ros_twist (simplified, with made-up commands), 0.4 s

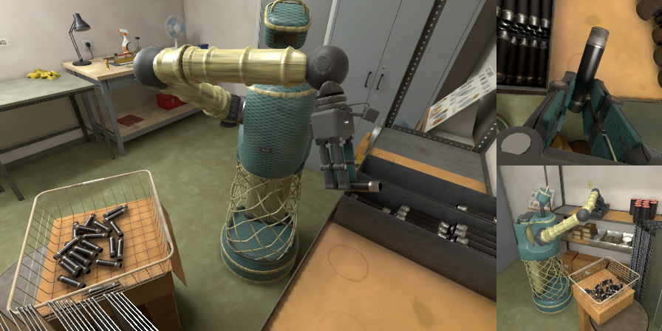R 698 243 1271, 40 33 -85, 83 -53 18, 21. Base. Camera 1150 143 1587, -79 -18 -58, -26 96 6

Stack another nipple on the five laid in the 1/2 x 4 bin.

twist: {linear: {x: -0.003, y: 0.079, z: 0.009}, angular: {x: -0.09, y: 0.05, z: 0.21}}
gripper: {position: 0.000}
cmd_vel: {linear: {x: 0.000, y: 0.000}, angular: {z: 0.000}}
